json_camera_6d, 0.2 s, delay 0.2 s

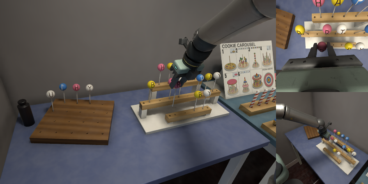R 155 -31 716, -23 59 77, 90 -16 40, 32. Base. Camera 543, 6 -85 -52
{"arm": {"position": [0.155, -0.031, 0.716], "rotation": [-0.362, -0.788, 0.497, 0.902, -0.162, 0.400], "gripper": 0.032}, "base": [0.000, 0.000, 0.000]}

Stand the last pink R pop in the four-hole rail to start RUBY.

{"arm": {"position": [0.173, 0.001, 0.737], "rotation": [-0.386, -0.783, 0.488, 0.891, -0.178, 0.418], "gripper": 0.031}, "base": [0.000, 0.000, 0.000]}
